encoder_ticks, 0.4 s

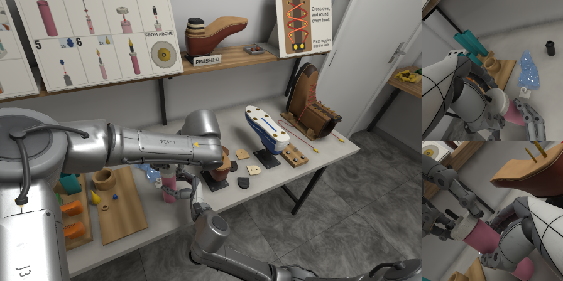R joints 14 6 -43 108 -50 -56 143, 626 0 109, 76 64 -13, 64 -77 -1, 40, tips 13 19 134, 25 74 136, 7 75 135, -10 76 131. L joints 109 29 -97 105 84 -95 145, 628 4 175, 0 0 -100, -63 -77 0, 52, tips 13 -15 134, 25 -81 136, 7 -84 136, -11 -43 71. Torso joints 626. Base. Camera 176 118 713, 64 -37 -67, -44 -89 7
2207,2121,1559,3281,1483,1411,3671,40,13,19,134,25,74,136,7,75,135,-10,76,131,3283,2383,939,3240,3004,964,3697,52,13,-15,134,25,-81,136,7,-84,136,-11,-43,71,626,0,0,2048

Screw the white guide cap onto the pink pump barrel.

2208,2121,1559,3283,1485,1408,3669,25,10,50,126,24,59,132,6,67,133,-10,72,130,3268,2465,923,3347,2848,1095,3494,32,15,-46,127,24,-67,133,6,-67,131,-11,-44,67,625,0,0,2048
